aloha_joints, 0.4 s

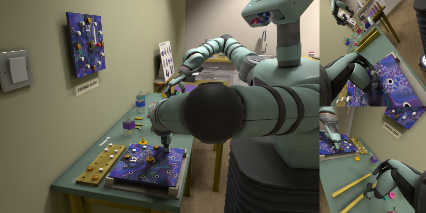R joints 109 103 -93 140 -110 49 -137, 417 -209 138, -8 25 -97, 96 29 0, 16, tips 13 19 90, 14 60 91, 5 36 62. L joints 101 59 -96 114 111 -37 -5, 444 42 30, 0 0 -100, -12 99 0, 5, tips 15 -26 90, 15 -49 92, 6 -38 53. Torso joints 186. Base. Camera 399 702 430, 9 -94 -34, -100 -10 -1
[1.765, 1.026, -1.673, 1.997, 1.936, -0.643, -0.083, 0.06, 0.015, -0.026, 0.090, 0.015, -0.049, 0.092, 0.006, -0.038, 0.053, 1.895, 1.790, -1.626, 2.444, -1.927, 0.862, -2.389, 0.20, 0.013, 0.019, 0.090, 0.014, 0.060, 0.091, 0.005, 0.036, 0.062, 0.186, 0.000, 0.000, 0.000]

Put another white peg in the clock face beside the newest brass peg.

[1.791, 1.011, -1.661, 1.992, 1.954, -0.662, -0.056, 0.13, 0.015, -0.023, 0.090, 0.015, -0.055, 0.092, 0.006, -0.038, 0.055, 1.895, 1.790, -1.626, 2.443, -1.926, 0.861, -2.389, 0.20, 0.013, 0.019, 0.090, 0.014, 0.060, 0.091, 0.005, 0.037, 0.062, 0.187, 0.000, 0.000, 0.000]
